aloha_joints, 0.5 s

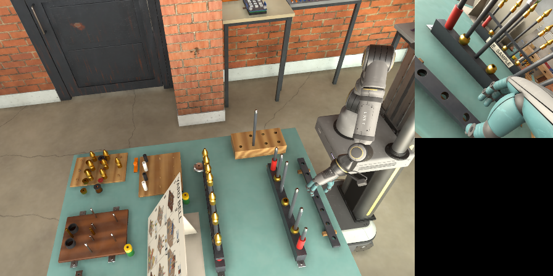R joints -43 13 20 127 -65 41 113, 315 293 65, 0 0 -100, 100 0 0, 41, tips 13 13 104, 20 66 105, 5 66 105. Torso joints 550. Base. Camera 755 892 1070, -5 -68 -73, -99 12 -5
[-0.744, 0.234, 0.350, 2.215, -1.131, 0.714, 1.974, 0.50, 0.013, 0.013, 0.104, 0.020, 0.066, 0.105, 0.005, 0.066, 0.105, 0.550, 0.000, 0.000, 0.000]

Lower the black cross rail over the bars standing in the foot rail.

[-0.787, 0.360, 0.309, 2.220, -1.304, 0.686, 2.169, 0.51, 0.013, 0.013, 0.104, 0.020, 0.066, 0.105, 0.005, 0.066, 0.105, 0.550, 0.000, 0.000, 0.000]
